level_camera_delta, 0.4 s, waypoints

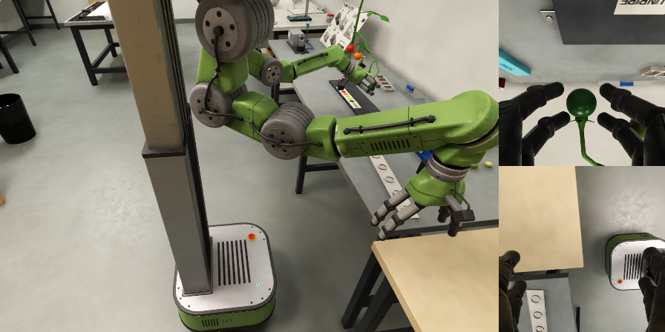R 340 482 386, 0 100 0, -100 0 -6, 126, tips 18 -74 147, 18 74 147, -18 74 147, -18 -74 147. L 536 538 1201, 81 57 11, -12 -3 99, 37, tips 18 26 147, 18 -27 147, -18 -21 147, -18 26 147. Base. Camera 1456, -1 63 77, 100 1 0

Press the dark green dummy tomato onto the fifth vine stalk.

R500500500500500500500i500500500m500500500r500500500 L491501498500500500504t500505500i500497500m500490500r500504500
